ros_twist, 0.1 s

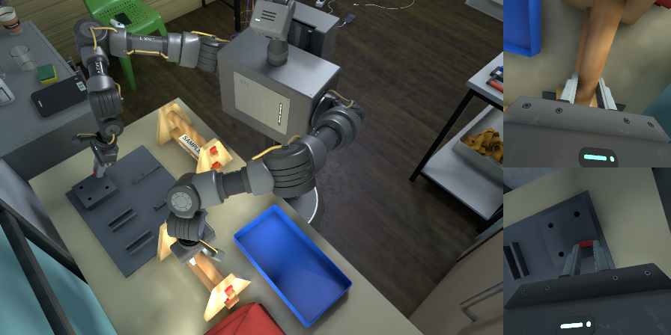R 579 -365 864, 47 -16 -87, -33 -94 0, 22. L 614 133 920, 0 0 -100, 98 -19 0, 32. Base. Camera 810 467 1880, -45 -34 -83, -60 80 0

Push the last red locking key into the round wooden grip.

right_twist: {linear: {x: 0.000, y: 0.001, z: 0.102}, angular: {x: 0.00, y: 0.00, z: 0.00}}
right_gripper: {position: 0.000}
left_twist: {linear: {x: 0.000, y: 0.000, z: 0.000}, angular: {x: 0.00, y: 0.00, z: 0.00}}
left_gripper: {position: 0.023}
cmd_vel: {linear: {x: 0.000, y: 0.000}, angular: {z: 0.00}}
